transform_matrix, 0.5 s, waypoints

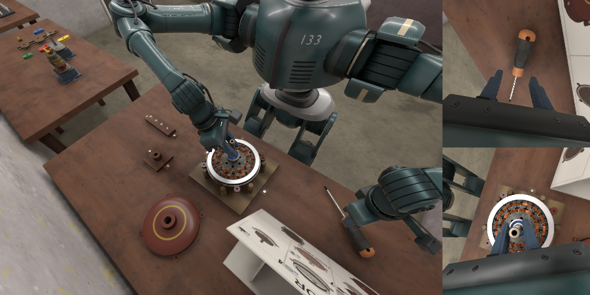R 354 5 137, -22 40 -89, 86 50 1, 24. L 300 363 76, -10 6 -99, 81 -58 -12, 50. Base. Camera 604 220 623, -39 -41 -82, -64 77 -8
right matrix: -0.452 0.863 -0.225 0.354 0.765 0.505 0.399 0.005 0.458 0.008 -0.889 0.137; gripper: 0.024
left matrix: 0.580 0.808 -0.105 0.300 0.814 -0.578 0.055 0.363 -0.016 -0.117 -0.993 0.076; gripper: 0.050
base: 0.000 0.000 0.000

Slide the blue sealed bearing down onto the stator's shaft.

right matrix: -0.451 0.864 -0.225 0.353 0.766 0.504 0.400 0.006 0.458 0.008 -0.889 0.118
